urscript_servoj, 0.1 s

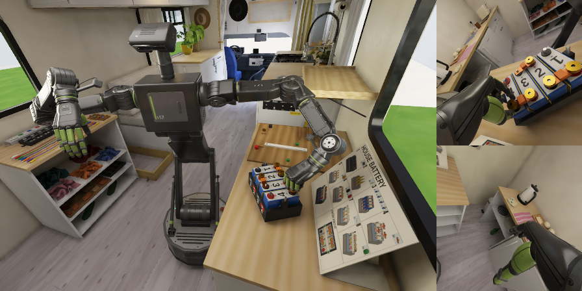R joints 86 63 -46 129 -92 95 -139, 380 -210 382, 0 -1 -100, 92 39 0, 96, tips 15 -12 123, 21 106 124, 4 106 125, -13 107 122, -28 104 102. L joints -34 97 9 74 143 -73 -106, 348 523 136, 0 0 -100, -24 97 0, 6, tips 7 -31 124, 24 -60 126, 7 -44 70, -10 -42 61, -21 -40 57. Torso joints 458. Base. Camera 913 308 726, -82 -10 -56, -7 100 -7
servoj([1.4972, 1.0914, -0.8102, 2.2506, -1.6017, 1.6595, -2.4291]) # right
rq_move(0) # right
set_thumb([0.015, -0.012, 0.123]) # right
set_index([0.021, 0.106, 0.124]) # right
set_middle([0.004, 0.106, 0.125]) # right
set_ring([-0.013, 0.107, 0.122]) # right
set_little([-0.028, 0.104, 0.102]) # right
servoj([-0.6012, 1.6974, 0.1559, 1.2893, 2.4916, -1.2823, -1.8528]) # left
rq_move(239) # left
set_thumb([0.007, -0.031, 0.124]) # left
set_index([0.024, -0.060, 0.126]) # left
set_middle([0.007, -0.044, 0.070]) # left
set_ring([-0.010, -0.042, 0.061]) # left
set_little([-0.021, -0.040, 0.057]) # left
set_torso([0.458])
set_base([0.000, 0.000, 0.0000])

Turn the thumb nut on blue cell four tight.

servoj([-0.6061, 1.6993, 0.1575, 1.2889, 2.4950, -1.2803, -1.8553]) # left
rq_move(255) # left
set_thumb([0.006, -0.042, 0.123]) # left
set_index([0.025, -0.051, 0.123]) # left
set_base([0.000, 0.000, -0.0003])
